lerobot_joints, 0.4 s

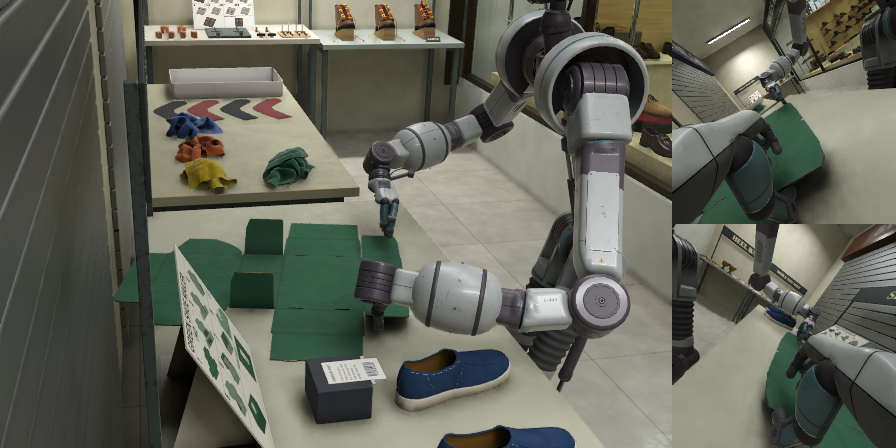R joints 8 55 -21 115 104 -58 -75, 405 -197 41, 1 36 -93, 4 93 36, 35, tips 23 21 140, 23 97 142, 9 54 93. L joints 15 40 -9 101 97 -83 -80, 477 239 32, -2 -36 -93, 5 93 -36, 34, tips 23 -21 140, 23 -96 141, 8 -54 93. Torso joints 544. Base. Camera 693 1938 945, -6 -92 -38, -100 5 3
{"right_j1.pos": 8.0, "right_j2.pos": 55.5, "right_j3.pos": -21.5, "right_j4.pos": 114.9, "right_j5.pos": 103.5, "right_j6.pos": -57.7, "right_j7.pos": -75.3, "right_grip.pos": 29, "right_thumb_x.pos": 22.7, "right_thumb_y.pos": 20.6, "right_thumb_z.pos": 139.6, "right_index_x.pos": 23.0, "right_index_y.pos": 96.6, "right_index_z.pos": 141.6, "right_middle_x.pos": 8.6, "right_middle_y.pos": 54.4, "right_middle_z.pos": 93.1, "left_j1.pos": 14.7, "left_j2.pos": 39.8, "left_j3.pos": -9.4, "left_j4.pos": 101.3, "left_j5.pos": 96.8, "left_j6.pos": -83.0, "left_j7.pos": -79.9, "left_grip.pos": 28, "left_thumb_x.pos": 22.7, "left_thumb_y.pos": -20.8, "left_thumb_z.pos": 139.9, "left_index_x.pos": 23.5, "left_index_y.pos": -96.0, "left_index_z.pos": 141.1, "left_middle_x.pos": 8.4, "left_middle_y.pos": -54.3, "left_middle_z.pos": 92.8, "t1.pos": 544.4, "forward.pos": 0.0, "left.pos": 0.0, "turn_left.pos": 0.0}

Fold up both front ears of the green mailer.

{"right_j1.pos": 9.9, "right_j2.pos": 54.7, "right_j3.pos": -22.1, "right_j4.pos": 117.8, "right_j5.pos": 101.8, "right_j6.pos": -56.5, "right_j7.pos": -69.9, "right_grip.pos": 30, "right_thumb_x.pos": 23.0, "right_thumb_y.pos": 20.0, "right_thumb_z.pos": 139.9, "right_index_x.pos": 23.3, "right_index_y.pos": 95.9, "right_index_z.pos": 141.5, "right_middle_x.pos": 8.6, "right_middle_y.pos": 54.3, "right_middle_z.pos": 93.2, "left_j1.pos": 14.8, "left_j2.pos": 39.4, "left_j3.pos": -9.9, "left_j4.pos": 100.8, "left_j5.pos": 96.5, "left_j6.pos": -83.1, "left_j7.pos": -80.5, "left_grip.pos": 29, "left_thumb_x.pos": 22.7, "left_thumb_y.pos": -19.9, "left_thumb_z.pos": 139.9, "left_index_x.pos": 23.5, "left_index_y.pos": -96.1, "left_index_z.pos": 141.2, "left_middle_x.pos": 8.4, "left_middle_y.pos": -54.2, "left_middle_z.pos": 92.6, "t1.pos": 544.4, "forward.pos": 0.0, "left.pos": 0.0, "turn_left.pos": 0.0}
